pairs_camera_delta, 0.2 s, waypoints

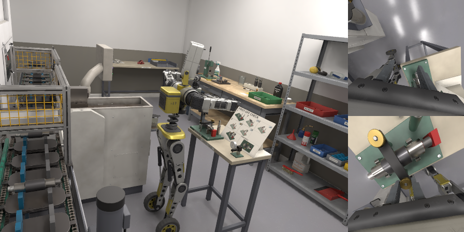R 243 38 2227, -11 94 33, 17 34 -92, 28. L 182 -148 2412, -12 94 33, 99 14 -6, 60. Base. Camera 862, 12 -94 -33

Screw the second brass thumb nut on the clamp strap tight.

R: position x=+0 y=+0 z=+0 rotation rx=-3.3 ry=+26.7 rz=+9.3 grip=-28 | L: position x=+0 y=+0 z=+0 | base forward=+0 left=+0 turn_left=+0.0
